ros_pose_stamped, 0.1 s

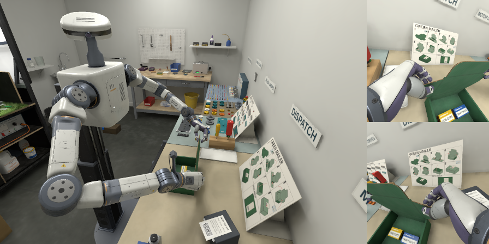R 545 -139 192, 0 79 -62, 100 0 0, 7, tips 15 35 125, 21 57 126, 4 58 125, -13 59 122, -27 60 110. L 543 159 193, 1 -78 -62, -100 -1 0, 10, tips 15 -34 124, 21 -59 126, 4 -58 125, -12 -57 122, -28 -61 109. Base. Camera 592 -765 812, -15 87 -47, 98 17 1
right_pose: {position: {x: 0.5446, y: -0.1387, z: 0.1923}, orientation: {x: -0.635, y: -0.637, z: -0.310, w: 0.310}}
right_gripper: {position: 0.0072}
right_thumb: {thumb_x: 0.0155, thumb_y: 0.0355, thumb_z: 0.1248}
right_index: {index_x: 0.0209, index_y: 0.0569, index_z: 0.1258}
right_middle: {middle_x: 0.0041, middle_y: 0.0584, middle_z: 0.1255}
right_ring: {ring_x: -0.0127, ring_y: 0.0594, ring_z: 0.1218}
right_little: {little_x: -0.0272, little_y: 0.0601, little_z: 0.1096}
left_pose: {position: {x: 0.5429, y: 0.1591, z: 0.1929}, orientation: {x: 0.640, y: -0.633, z: 0.311, w: 0.306}}
left_gripper: {position: 0.0099}
left_thumb: {thumb_x: 0.0149, thumb_y: -0.0336, thumb_z: 0.1244}
left_index: {index_x: 0.0208, index_y: -0.0588, index_z: 0.1255}
left_middle: {middle_x: 0.0037, middle_y: -0.0583, middle_z: 0.1255}
left_ring: {ring_x: -0.0124, ring_y: -0.0574, ring_z: 0.1221}
left_little: {little_x: -0.0278, little_y: -0.0613, little_z: 0.1091}
base: {forward: 0.0000, left: 0.0000, turn_left: 0.000}

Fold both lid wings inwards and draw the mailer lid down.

right_pose: {position: {x: 0.5447, y: -0.1387, z: 0.1923}, orientation: {x: -0.635, y: -0.637, z: -0.310, w: 0.310}}
right_gripper: {position: 0.0000}
right_thumb: {thumb_x: 0.0150, thumb_y: 0.0410, thumb_z: 0.1248}
right_index: {index_x: 0.0209, index_y: 0.0508, index_z: 0.1258}
right_middle: {middle_x: 0.0041, middle_y: 0.0535, middle_z: 0.1255}
right_ring: {ring_x: -0.0127, ring_y: 0.0535, ring_z: 0.1218}
right_little: {little_x: -0.0272, little_y: 0.0542, little_z: 0.1096}
left_gripper: {position: 0.0020}
left_thumb: {thumb_x: 0.0149, thumb_y: -0.0381, thumb_z: 0.1244}
left_index: {index_x: 0.0208, index_y: -0.0539, index_z: 0.1255}
left_middle: {middle_x: 0.0037, middle_y: -0.0534, middle_z: 0.1255}
left_ring: {ring_x: -0.0124, ring_y: -0.0514, ring_z: 0.1215}
left_little: {little_x: -0.0278, little_y: -0.0563, little_z: 0.1091}
